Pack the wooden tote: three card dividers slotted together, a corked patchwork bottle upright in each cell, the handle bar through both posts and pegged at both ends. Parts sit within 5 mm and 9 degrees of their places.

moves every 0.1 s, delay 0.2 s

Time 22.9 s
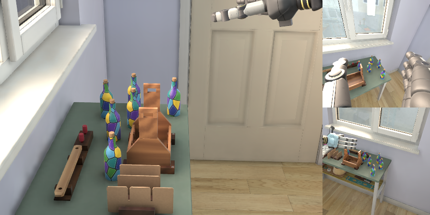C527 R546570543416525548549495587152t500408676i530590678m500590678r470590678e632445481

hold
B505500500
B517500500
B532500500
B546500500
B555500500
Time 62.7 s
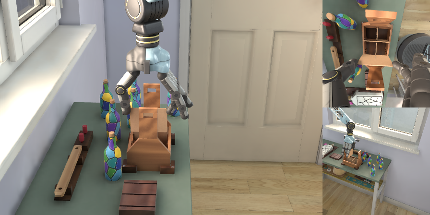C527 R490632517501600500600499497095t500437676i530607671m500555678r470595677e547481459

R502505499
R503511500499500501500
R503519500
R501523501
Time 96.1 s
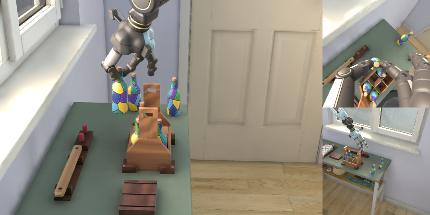C527 R470614536469586540576497565012t500481675i530594676m500516677r470594676e554473457

R531512472501513499500e504507460
R525515484501509500500e500508474
R515513495
R506505499500502499500
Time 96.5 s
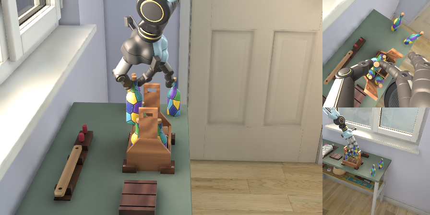C527 R482617523477587545587497550012t500481675i530595676m500516677r470594676e557474438

hold
hold
R499505499501500499500
R500511500
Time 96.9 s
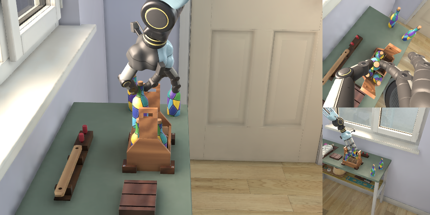C527 R484619522479587546588497547012t500481675i530595676m500516677r470594676e556476435

R500520499501500499500
R500525500
R500529500
R500530500
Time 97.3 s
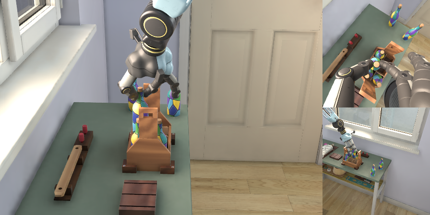C527 R484625522480586547588495547012t500481675i530595676m500516677r470594676e554480434

R501528500
R500525500
R500518500
R500511500
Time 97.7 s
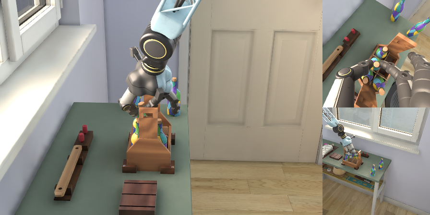C527 R484637522480586547588495547012t500481675i530595676m500516677r470594676e547488434

R501504500
R500501500
hold
hold
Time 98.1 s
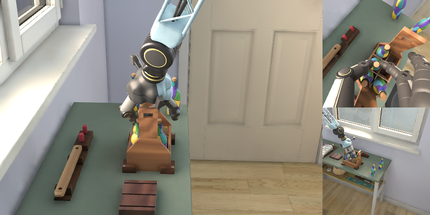C527 R484641522480586547588495547012t500481675i530595676m500516677r470594676e545491434

Rt500514495m500476489
Rt500505498m500491497
R500500500501500500500t500499500m500500501
Rm500501500
Rt500499500
Rm500500499
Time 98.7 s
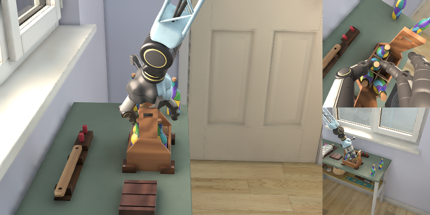C527 R484641522480586547588495547015t500479675i530595676m500517678r470594676e545491434

Rt500497500i500502499m500502500r500502499
Rt500492500i500511495m500508500r500511494
Rt500491500i500516491m500509500r500519489
Rt500495500i500520488m500505500r500520488
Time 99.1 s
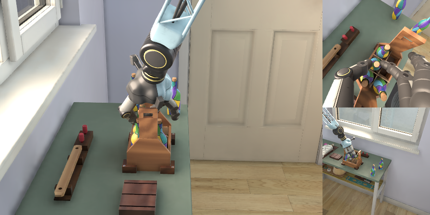C527 R484641522480586548588494547019t500477675i530596675m500519678r470595676e545492433

R501496500t500499500i500518488r500517488
R501487500499500500500i500513490r500511492
R501478501i500507494r500508494
R502475503499499500500i500504497
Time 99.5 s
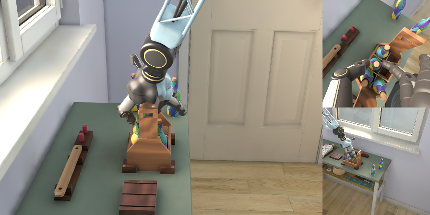C527 R484640522480586547588494547032t500471675i530619662m500526678r470618662e545491433

R505475505499498500500i500503498r500502498
R511469513500496500500
R515464524500495500500
R513464535499494500500
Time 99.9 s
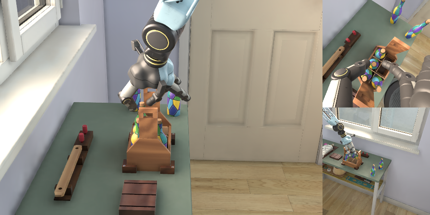C527 R485630524479586546587495549031t500472675i530625657m500526678r470624658e550483436

R506473545499494500500
R497486553500495501500
R490499555500496501500e494501552
R487507554e489510550
